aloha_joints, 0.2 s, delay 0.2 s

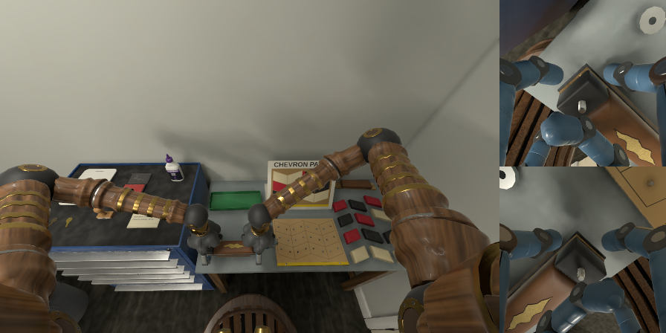R joints 26 84 -129 128 58 -65 -66, 392 -53 66, 0 0 -100, -100 4 0, 69, tips 0 -45 179, 42 0 179, 0 44 179, 26 0 114. L joints 46 82 -130 132 54 -68 -85, 402 157 67, 0 0 -100, 100 -3 0, 70, tips 0 45 179, 42 0 179, 0 -45 179, 26 0 114. Torso joints 442. Base. Camera 117 -3 886, 68 -4 -73, -6 -100 0
[0.796, 1.425, -2.274, 2.310, 0.947, -1.184, -1.483, 0.36, 0.000, 0.045, 0.179, 0.042, 0.000, 0.179, 0.000, -0.045, 0.179, 0.026, 0.000, 0.114, 0.454, 1.460, -2.252, 2.241, 1.017, -1.137, -1.149, 0.35, 0.000, -0.045, 0.179, 0.042, 0.000, 0.179, 0.000, 0.044, 0.179, 0.026, 0.000, 0.114, 0.442, 0.000, 0.000, 0.000]

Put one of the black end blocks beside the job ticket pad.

[0.796, 1.425, -2.274, 2.310, 0.947, -1.184, -1.482, 0.24, 0.000, 0.033, 0.179, 0.042, 0.000, 0.178, 0.000, -0.033, 0.179, 0.026, 0.000, 0.114, 0.452, 1.461, -2.250, 2.240, 1.019, -1.137, -1.152, 0.35, 0.000, -0.044, 0.179, 0.042, 0.000, 0.179, 0.000, 0.044, 0.179, 0.026, 0.000, 0.113, 0.442, 0.000, 0.000, 0.000]
